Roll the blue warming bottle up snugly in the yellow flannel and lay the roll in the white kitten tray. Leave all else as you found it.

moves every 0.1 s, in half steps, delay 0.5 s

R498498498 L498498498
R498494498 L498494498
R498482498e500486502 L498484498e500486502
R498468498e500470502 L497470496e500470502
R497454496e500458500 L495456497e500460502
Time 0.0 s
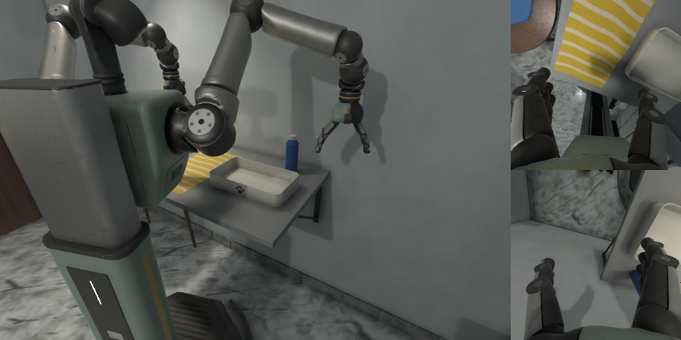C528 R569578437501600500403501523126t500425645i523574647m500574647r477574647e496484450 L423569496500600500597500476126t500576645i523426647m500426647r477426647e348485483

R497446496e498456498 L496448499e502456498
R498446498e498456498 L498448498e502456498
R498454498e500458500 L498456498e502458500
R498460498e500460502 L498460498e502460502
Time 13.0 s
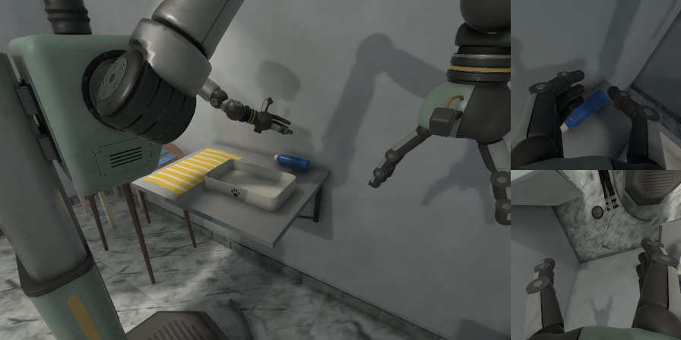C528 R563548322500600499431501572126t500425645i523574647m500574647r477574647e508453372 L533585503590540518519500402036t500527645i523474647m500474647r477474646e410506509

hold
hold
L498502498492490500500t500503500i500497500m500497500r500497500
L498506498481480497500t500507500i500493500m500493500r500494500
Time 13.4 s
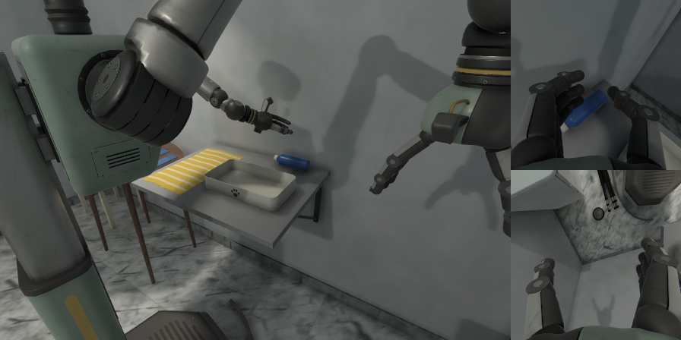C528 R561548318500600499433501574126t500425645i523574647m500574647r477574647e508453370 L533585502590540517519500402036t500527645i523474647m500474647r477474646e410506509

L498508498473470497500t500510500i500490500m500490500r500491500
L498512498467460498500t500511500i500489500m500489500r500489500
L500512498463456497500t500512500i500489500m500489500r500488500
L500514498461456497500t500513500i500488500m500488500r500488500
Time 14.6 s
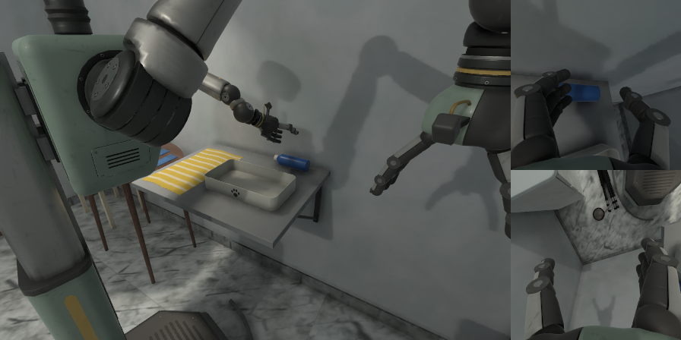C528 R561548318500600499433501574126t500425645i523574647m500574647r477574647e508453370 L533590503574553542566455440076t500547645i523454647m500454647r477454647e415517508

L498510502463456497500
L498512502463458497500
L498512502463458497500
L498510502463456497500
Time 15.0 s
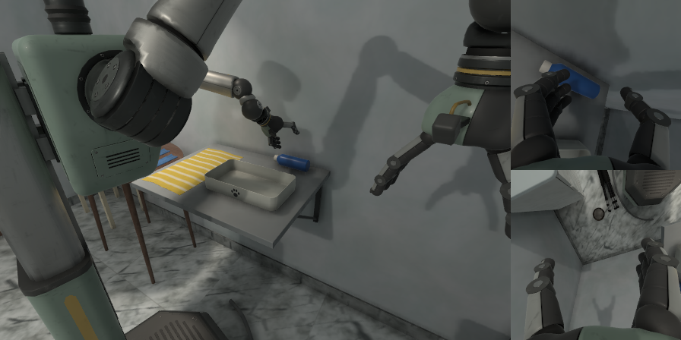C528 R561548318500600499433501574126t500425645i523574647m500574647r477574647e508453370 L534594503560565546579442479077t500548645i523454647m500454647r477453647e422525505

L498510502463456497500
L500510502463458497500
L498510502465460497500
L496508503469466498500
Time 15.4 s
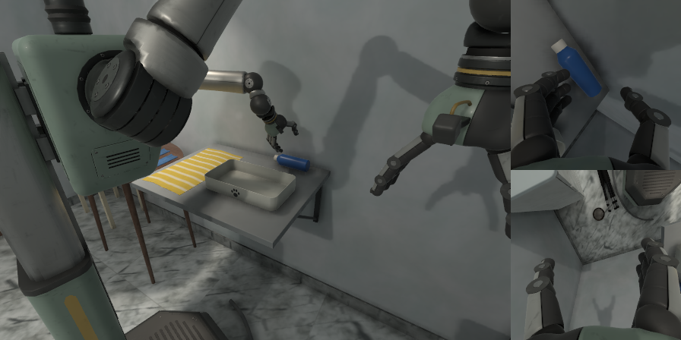C528 R561548318500600499433501574126t500425645i523574647m500574647r477574647e508453370 L533597504545579542577442527077t500548645i523454647m500454647r477453647e430532499

L496506503477474498500
L498504502485482499500
L498500500492490500500
hold
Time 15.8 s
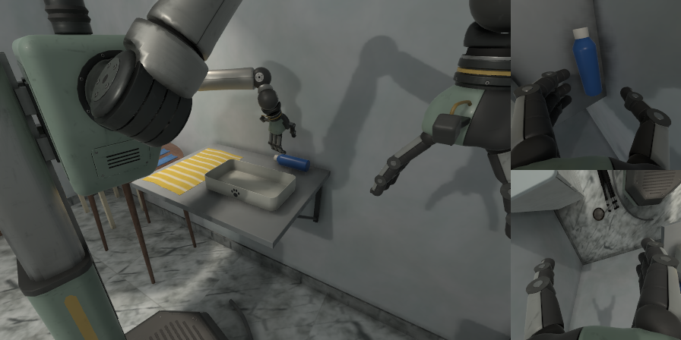C528 R562548318500600499433501574126t500425645i523574647m500574647r477574647e508453370 L533601504535589531561454564077t500548645i523454647m500454647r477453647e435534494

hold
hold
hold
L496498501
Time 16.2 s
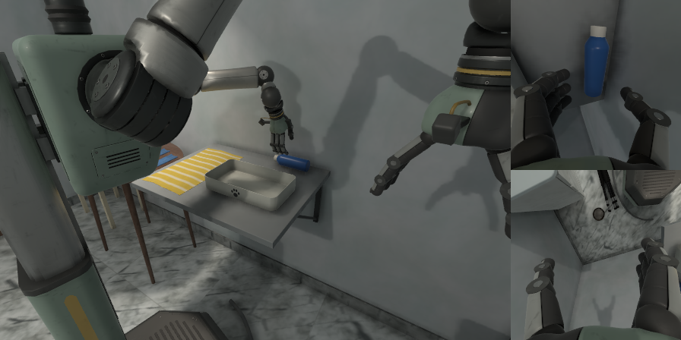C528 R561548318500600499433501574126t500425645i523574647m500574647r477574647e508453370 L533602504531592524551463578077t500548645i523454647m500454647r477453647e437534492

L494496501
hold
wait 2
L503516504
L510538510500500498500
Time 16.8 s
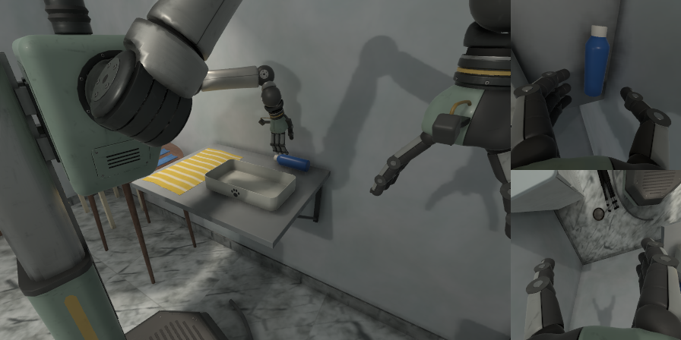C528 R561548318500600499433501574126t500425645i523574647m500574647r477574647e508453370 L533602504531592524551463578077t500548645i523454647m500454647r477453647e437534493

L513554516
L516560517
L515556515
L513546514
L508536511
